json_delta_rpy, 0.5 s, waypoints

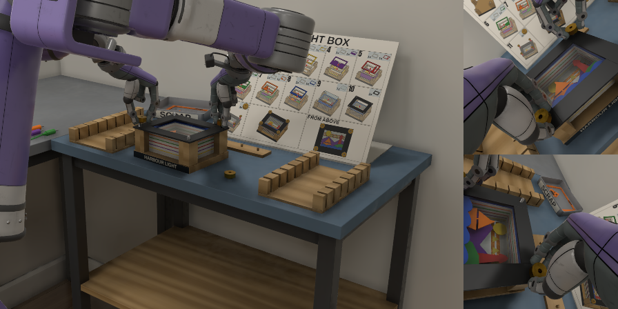R 588 7 91, 0 -1 -100, 56 83 -1, 16, tips 15 30 124, 24 61 125, 6 62 125, -10 42 56. L 480 153 95, 1 0 -100, -97 23 -1, 16, tips 16 -29 124, 23 -60 126, 7 -61 125, -10 -43 56. Base. Camera -526 -816 503, 77 55 -34, 59 -81 2

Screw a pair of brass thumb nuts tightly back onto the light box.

{"right": {"position": {"x": 0.3, "y": -1.0, "z": -0.9}, "rotation": {"roll": 0.3, "pitch": 0.1, "yaw": -45.8}, "grip": 0.02, "thumb": {"thumb_x": 2.6, "thumb_y": 11.3, "thumb_z": -3.1}, "index": {"index_x": -1.4, "index_y": -6.3, "index_z": -1.9}, "middle": {"middle_x": -0.2, "middle_y": -5.7, "middle_z": -2.0}, "ring": {"ring_x": 0.0, "ring_y": 1.0, "ring_z": 0.0}}, "left": {"position": {"x": -1.2, "y": 1.6, "z": -4.1}, "rotation": {"roll": 0.3, "pitch": 0.0, "yaw": -45.4}, "grip": 0.02, "thumb": {"thumb_x": 0.0, "thumb_y": -11.0, "thumb_z": -2.9}, "index": {"index_x": 0.0, "index_y": 3.9, "index_z": -2.0}, "middle": {"middle_x": -1.0, "middle_y": 5.8, "middle_z": -2.2}, "ring": {"ring_x": 0.0, "ring_y": 0.0, "ring_z": -0.1}}}
